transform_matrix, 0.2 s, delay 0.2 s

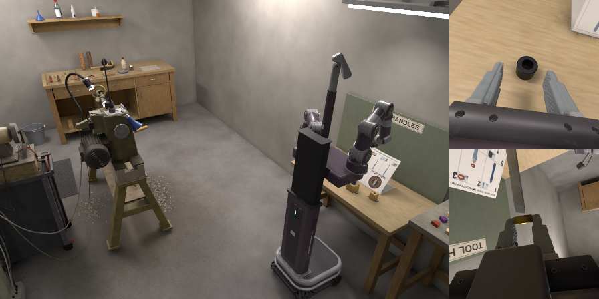R 417 32 450, 31 75 -58, -92 38 0, 26. L 369 440 65, 82 9 -56, 10 -99 0, 60. Base. Camera -1439 -1228 1524, 42 76 -49, 88 -48 0
right matrix: -0.217 -0.924 0.314 0.417 -0.534 0.382 0.755 0.032 -0.817 -0.003 -0.576 0.450; gripper: 0.026
left matrix: 0.559 0.103 0.822 0.369 0.055 -0.995 0.087 0.440 0.827 -0.004 -0.562 0.065; gripper: 0.060
base: 0.000 0.000 0.000

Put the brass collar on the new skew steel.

right matrix: -0.217 -0.924 0.314 0.433 -0.534 0.382 0.755 0.063 -0.817 -0.004 -0.576 0.447; gripper: 0.016
